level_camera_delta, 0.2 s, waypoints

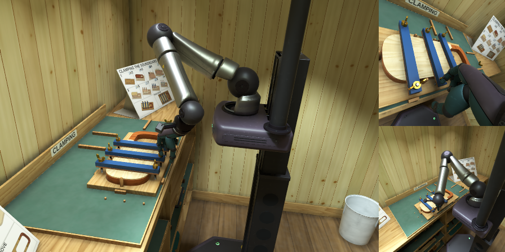R -59 539 934, 1 100 1, -62 0 78, 29, tips 15 17 124, 16 78 125, 7 43 75, -10 40 66, -21 39 60. Base. Camera 647, 2 41 91, 100 -5 0

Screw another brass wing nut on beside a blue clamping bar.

R501485516500502500494t500506500i499497500m500500500r500500499l500500500 B500500500
